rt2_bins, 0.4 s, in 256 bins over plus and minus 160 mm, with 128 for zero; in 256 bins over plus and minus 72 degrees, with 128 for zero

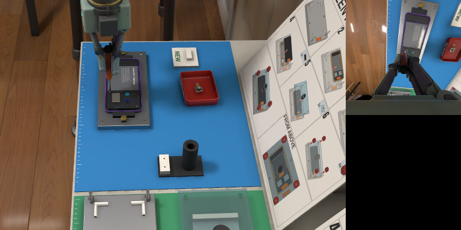R 702 0 104, 1 0 -100, -19 98 0, 9. Camera 1552 73 851, -69 5 -72, 2 100 5

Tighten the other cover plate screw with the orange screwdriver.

0 127 128 128 128 128 46 255
